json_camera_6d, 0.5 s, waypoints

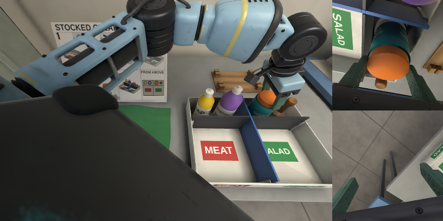R 514 221 78, 0 58 81, -76 -53 37, 110. L 351 -44 435, 35 55 76, 1 -82 58, 66. Base. Head 40 54. Camera 1278, 0 -58 -81
{"right": {"position": [0.514, 0.221, 0.078], "rotation": [-0.646, 0.621, -0.444, -0.764, -0.525, 0.375], "gripper": 0.110}, "left": {"position": [0.351, -0.044, 0.435], "rotation": [-0.937, 0.190, 0.292, 0.015, -0.816, 0.578], "gripper": 0.066}, "base": [0.000, 0.000, 0.000], "head": [0.701, 0.950]}

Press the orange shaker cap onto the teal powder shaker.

{"right": {"position": [0.515, 0.220, 0.078], "rotation": [-0.645, 0.621, -0.445, -0.764, -0.525, 0.375], "gripper": 0.110}, "left": {"position": [0.351, -0.037, 0.444], "rotation": [-0.939, 0.187, 0.288, 0.015, -0.816, 0.578], "gripper": 0.057}, "base": [0.000, 0.000, 0.000], "head": [0.702, 0.950]}
